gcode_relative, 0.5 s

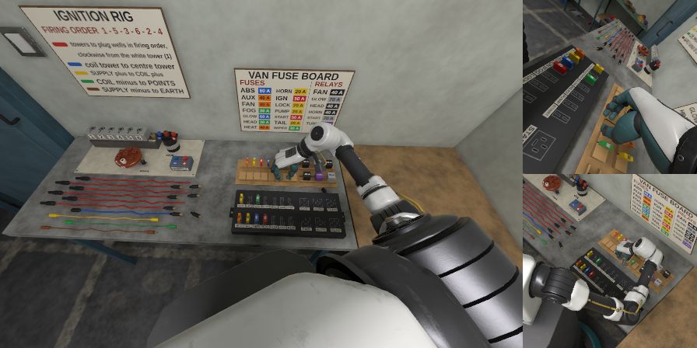R 412 -294 83, -1 0 -100, 45 89 -1, 15, tips 15 32 124, 23 62 125, 6 62 125, -10 41 66, -21 39 60. Base. Head -25 55. Camera 56 -36 720, 52 -24 -82, -42 -91 0

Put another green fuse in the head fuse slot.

G91 G1 X18.7 Y-37.1 Z-18.9 A0.2 B-0.3 C0.5 S15.1
